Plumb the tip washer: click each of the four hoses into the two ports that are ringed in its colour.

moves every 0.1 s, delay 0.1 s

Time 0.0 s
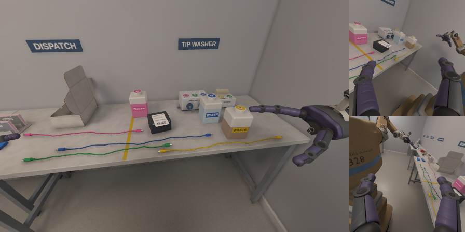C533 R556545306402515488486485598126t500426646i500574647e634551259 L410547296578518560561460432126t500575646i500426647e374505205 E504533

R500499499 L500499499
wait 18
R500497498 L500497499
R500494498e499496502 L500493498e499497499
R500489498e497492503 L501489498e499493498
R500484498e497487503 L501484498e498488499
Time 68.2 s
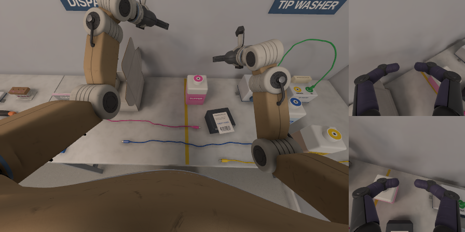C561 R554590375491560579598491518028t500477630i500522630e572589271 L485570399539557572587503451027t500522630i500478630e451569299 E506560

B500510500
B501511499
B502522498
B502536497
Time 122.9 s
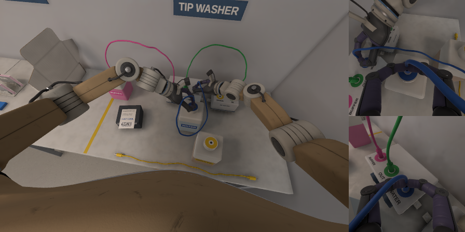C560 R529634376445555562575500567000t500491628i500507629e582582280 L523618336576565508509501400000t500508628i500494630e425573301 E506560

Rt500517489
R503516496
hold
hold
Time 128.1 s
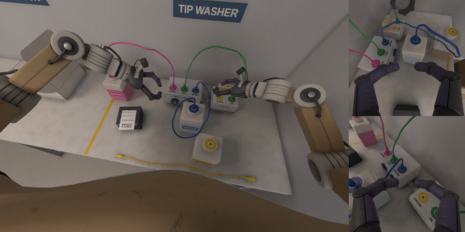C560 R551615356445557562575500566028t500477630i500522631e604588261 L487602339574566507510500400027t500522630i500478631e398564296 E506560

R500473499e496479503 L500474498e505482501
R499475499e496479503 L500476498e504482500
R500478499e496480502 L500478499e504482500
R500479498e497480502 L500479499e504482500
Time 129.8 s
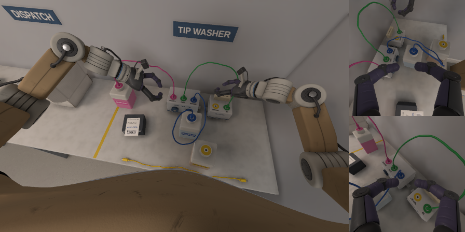C560 R554616356451561562579500562028t500477630i500522631e600589261 L488602338575566508510500401027t500522630i500478631e401568294 E506560

R536511502486521487500 L510491477503498497500
R540512502485523485500 L511490474503498497500
R538509501486522485500 L511490476503498498500
R532507500487519487500 L509492480502498498500
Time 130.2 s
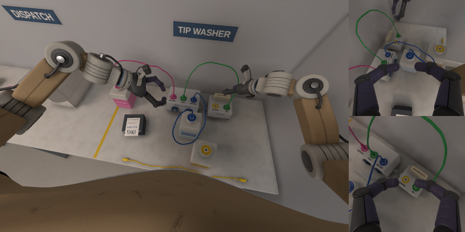C560 R570622358481579559592494538028t500477630i500522631e600585267 L493599329577563513513504401027t500522630i500478631e398571291 E506560

R526505499489516490500e483492518 L508493483502499498500
R520503498492513492500e482497513 L506494487502499498500
R513503497494509494500e487498509 L504495490
R509501497496506496500e492498506 L502497492
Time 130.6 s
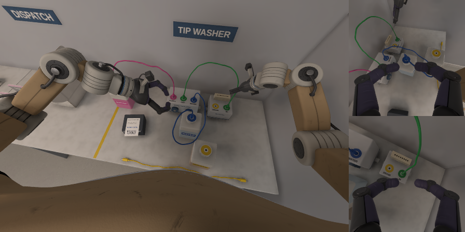C560 R582625358506588547597484517028t500477630i500522631e594582274 L496597323578561517516507402027t500522630i500478631e398573288 E506560

R505499498498504497500
R501499498499502499500
L500498499
hold
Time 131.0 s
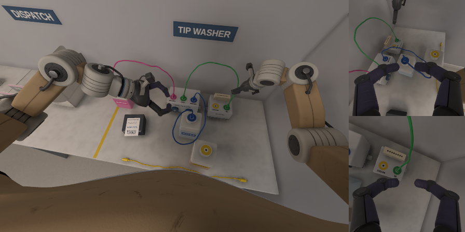C560 R585626357513589543597481512028t500477630i500522631e592582275 L497596321578560517516507402027t500522630i500478631e398574288 E506560

R500499498500499499500 L499500498
R500505493498497498500 L495509496501500503500
R501513486495494497500e498506494 L490519494502501507500
R502522478493491495500 L484531492502502511500
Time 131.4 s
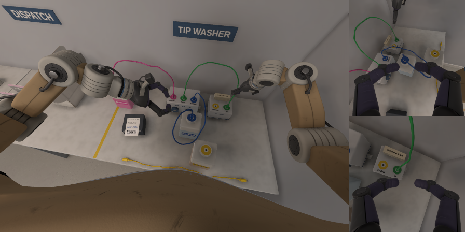C560 R585627357513590542597480514028t500477630i500522631e592582275 L496598321577561517516508402027t500522630i500478631e397574288 E506560

R502527473491490493500 L479539490502502513500
R503530470490489492500 L477543489502502514500
R502529469490488492500 L477543489502502515500
R503528468490488492500 L477543489501502515500
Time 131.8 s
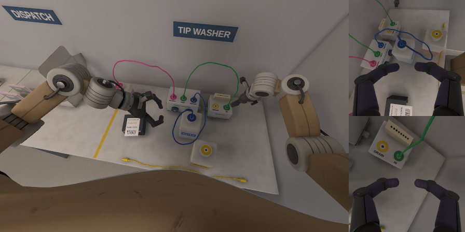C560 R586639347516593533591473530028t500477630i500522631e593586270 L488614317566573517511513402027t500522630i500478631e395576284 E506560

R504527468490488492500 L477542489501501515500
R503527466490488492500 L477543489501501516500
R503525465490488493500 L477542489502501516500
R503525464489488493500 L477542488502502516500
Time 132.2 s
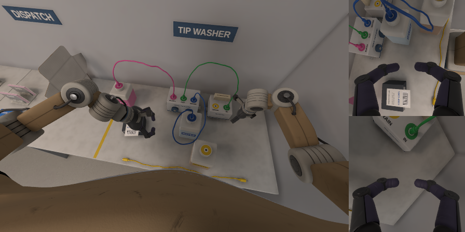C560 R587651333522595523581469550028t500477630i500522631e595590264 L478633313549586517505516401027t500522630i500478631e395579281 E506560

R502524464489488492500 L478540488501502516500
R502524462489487492500 L477540488501502517500
R502522462489487493500 L477539487501502518500
R501521461489487493500 L478537486501502518500
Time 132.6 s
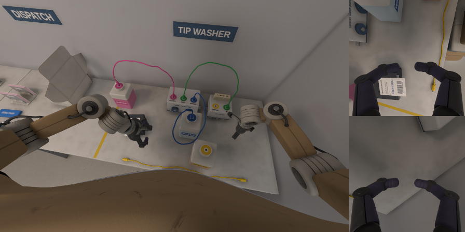C560 R589662318530594513566469569028t500477630i500522631e596593259 L467651309528595517498518402027t500522630i500478631e397583278 E506560

R500520461489487493500 L478534486501502518500
R499519460489487493500e499507484 L479532486501502518500
R499518459489487493500e499508483 L479530485500502519500
R498516460490487494500 L479526485499501519500
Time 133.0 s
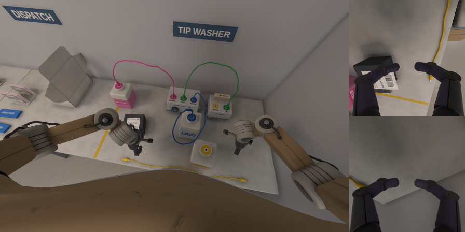C560 R589671301538592505548476584028t500477630i500522631e597595252 L458667303503598517490517402027t500522630i500478631e403587276 E506560

R497515460490487495500 L480523485499501518500
R497513461491488495500 L481520485499501518500
R496512461491488495500 L481517485499501518500
R496510462491487495500 L482514484498500518500
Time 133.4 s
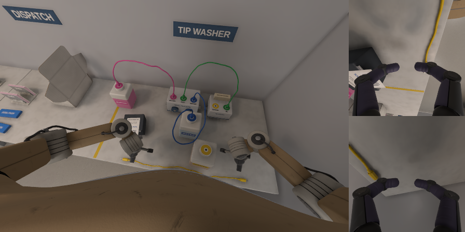C560 R589678283546589500527486595028t500477630i500522631e597598244 L447678296474595515484511402027t500522630i500478631e415593275 E506560

R495509463491487495500 L482511483498500518500
R495507468492489496500 L485507485498500516500e525511486
R496505474494491497500 L488504487498500513500e519510485
R496503481496494499500 L491502489498500510500e513506489
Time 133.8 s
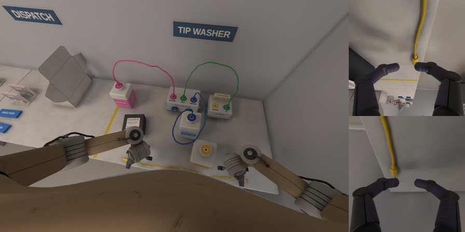C560 R587682270551586498511495599028t500477630i500522631e596599241 L440682291454588513482505402027t500522630i500478631e424597272 E506560

R497501487497496499500 L494500493499500507500e509503493
hold
L499499498
hold
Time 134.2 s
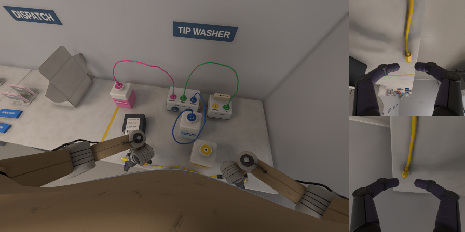C560 R586683264553585498504500600028t500477630i500522631e596599239 L437683288445583511481500402027t500522630i500478631e428599268 E506560

L499499499
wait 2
L499499500
R500500499
L499499500
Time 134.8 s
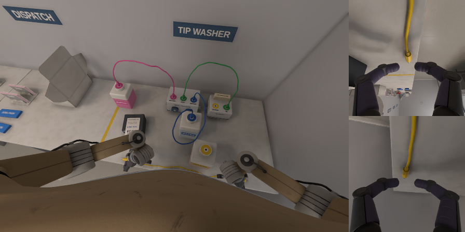C560 R586683264553585498504500600028t500477630i500522631e596599239 L437683288445583511481501402027t500522630i500478631e427599268 E506560

R500499500
hold
hold
R497505498 L500505497500499501500
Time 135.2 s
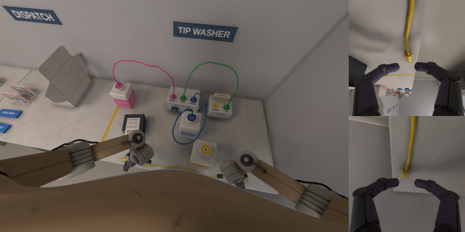C560 R586683265553585498504500600028t500477630i500522631e596599239 L437683288445583511481501402027t500522630i500478631e427598268 E506560

R497510498500499500500 L500510496
R498510499 L500510498500500501500
R499508499i500499499 L500508498500500501500t500499500i500501500
R499509498500500500500t500503499i500495498 L500509497t500496499i500504498
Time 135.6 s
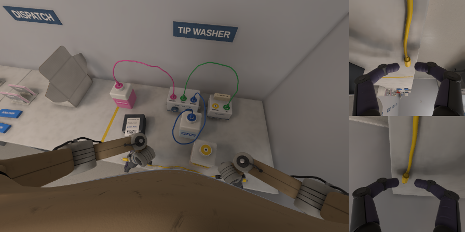C560 R586687264553585498503500600028t500477630i500522631e595598243 L437687287444582510482500402027t500522630i500478631e429598270 E506560

R500511498t500503500i500497500 L500511498t500499500i500501500
R500510500t500503499i500495498 L499510500t500497499i500505498
R500508500t500501501i500500501 L499508500t500494498i500510496
Rt500502499i500495498 L500504499t500490495i500515492
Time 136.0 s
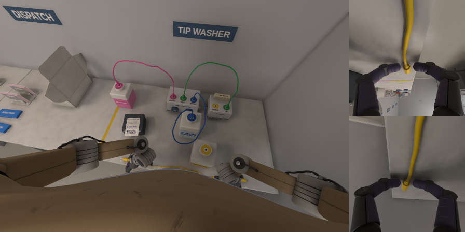C560 R586692264554584498503500600021t500480629i500518629e594598247 L437692287443582510482500402021t500519629i500482630e431597271 E506560

Rt500500501i500502501 L500501499t500501501i500497502
Lt500505503
hold
Rt500499502i500503502 Lt500505503
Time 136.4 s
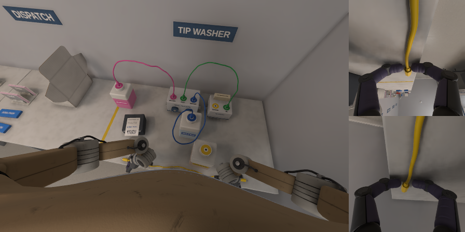C560 R586692264553585498503500600019t500481629i500517629e594598248 L437692287443582510482500402015t500516628i500484629e432597271 E506560

Rt500504502i500497502 Lt500496502i500503501
Rt500504501i500496501 Lt500495502
Rt500504501 Li500504501
Rt500503500i500495500 Lt500497501i500504501
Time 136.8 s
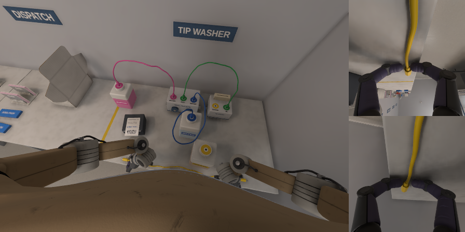C560 R586692265553585498503500600014t500485629i500515630e594598248 L437692287444582510482500402011t500513629i500485630e432597271 E506560

Ri500496501 Lt500498501i500504501
Rt500502501i500496501 Lt500498501i500504501
Rt500503501i500496501 Lt500503501i500504501
Ri500496501 Li500504501
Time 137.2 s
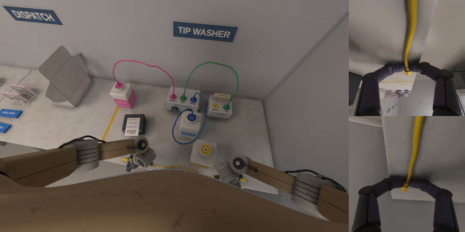C560 R586692265553585498503500600006t500488629i500511630e594598248 L437692287444582510482500402004t500511629i500490630e432597271 E506560

Rt500503501i500495501 Li500505501
Rt500503500i500495500
Rt500504500i500495500 Li500505500
Rt500499500i500499499 Li500505500
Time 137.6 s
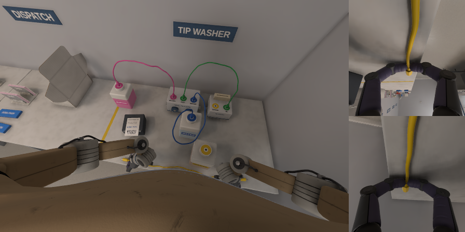C560 R586692265553585498503500600002t500490630i500508631e594598247 L437692288444582510482500402003t500513629i500493630e432597271 E506560

R500501498t500504498i500493496 Li500505500
Rt500507495i500487492 Li500505500
Rt500510494i500484490 Li500505500
Lt500496499i500506497
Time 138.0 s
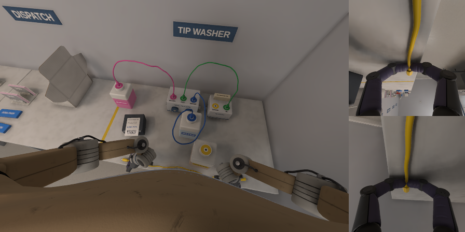C560 R586692264553585498503500600000t500490629i500507630e594598247 L437692288444582510482500402002t500514629i500495631e432597271 E506560

Rt500509495 Lt500491496i500511492
Lt500488494i500515489
hold
R499497498e499500502 L499497498
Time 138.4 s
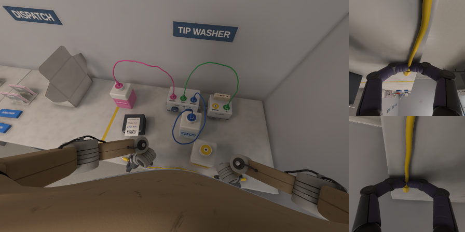C560 R586692265553585498503500600000t500491629i500507630e594598248 L437692287444582510482500402000t500512629i500496630e432597271 E506560

R499493498 L499493498
R500489499t500508496i500487492 L498490499t500492496i500513492
R500489498t500505498i500491496 L499489499t500495498i500509495
R500492499t500504498i500493496 Li500508496
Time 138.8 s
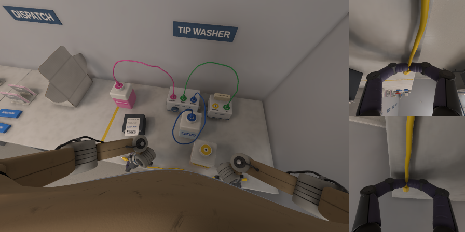C560 R586690264553585498503500600000t500490629i500507630e595598247 L437690287444582510482500402000t500512629i500496630e430598271 E506560

hold
R500499499i500492496
hold
L499498499
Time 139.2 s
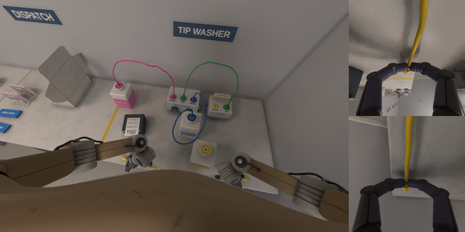C560 R586688264553585498503500600000t500490629i500507630e595598245 L437689287444582510482500402000t500512630i500496631e430598270 E506560

R499498499t500505497i500491495 L500497499t500494497i500510494
R498492499t500508495i500487492 L505492498t500491495i500514491
R498484499 L511487497499500499500
R498478499503501501500 L511486495498500494500
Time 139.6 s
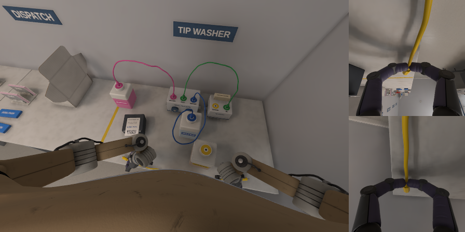C560 R585686264553585498503500600000t500490629i500507630e595599242 L440686286444582510482499402000t500512630i500496631e430598269 E506560

R498474498507503501500t500509495i500485491 L508488495497501488500t500491495e476505484
R498466497511506502500t500511493i500482488e508501456 L502488498497502480500t500489493i500517488e455502481
R498457497513509504500t500513492i500480486 L499483502498503473500t500487492i500520486
R498450498513512506500t500514490i500478483 L501472504500505471500t500485491i500522483
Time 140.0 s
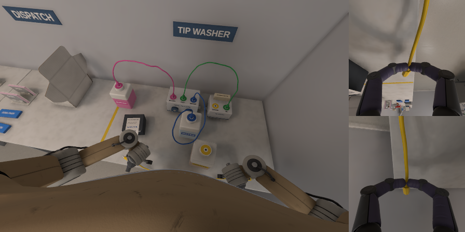C560 R584675264550586504510489599000t500490629i500507630e596600231 L442682286463593507481500402000t500512630i500496631e420600263 E506560

R499446501512513508500t500516489i500475481 L506462505501507471500t500484489i500524480
R500446504510514509500t500517487i500473478 L511454503501508473500t500482487i500526477e447474501
R500448509510514510500 L515449501502509475500t500481487i500527476e451467510
R500454515510513510500t500517487 L518449495501508478500e461468511
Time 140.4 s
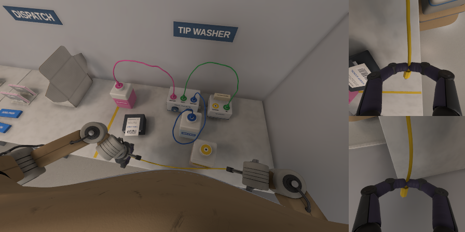C560 R584653266540591509531478592000t500491629i500506630e591599208 L447666288503599512473512404000t500511630i500496631e396592261 E506560

R500459521511514510500 L521449492499507479500e469472506
R500465528512514510500 L524451489498505481500i500528476e477476505
R500469536514514509500 L526454488498503482500e484481504
R501474543515515509500 L529457488496501483500
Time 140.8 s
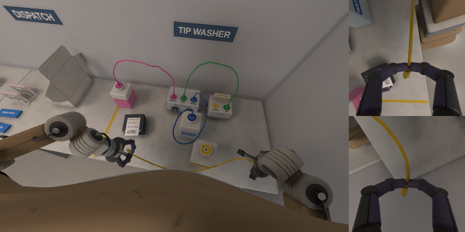C560 R583638276527595517552471580000t500491629i500506630e575600204 L456645285532594511469521407000t500511630i500496631e383580264 E506560

R502479548516516509500t500516489i500476481 L531460490495499483500
R503483551516517508500t500516488i500475480 L532465492494497484500
R503486552516517508500t500516489i500476481 L531469495494496485500
R502489552515516508500t500517488i500475480 L532473497494495486500t500483488i500526478
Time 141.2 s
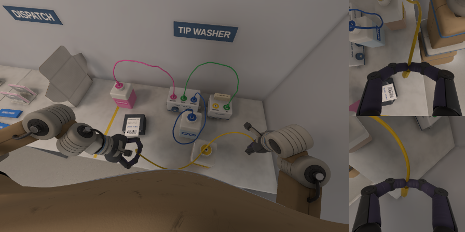C560 R584630297521593531573464558000t500491629i500506630e570604218 L469629282552585506477521405000t500511630i500496631e381576266 E506560

R499492552515515508500i500474478 L533475499493495487500t500486491i500522484
R497494552514514508500t500518487 L533478502493494488500t500490494i500517489
R494496552513514508500 L534480505493493488500t500491494i500515490
R490498551513513509500 L534482506493493488500t500490493i500517488
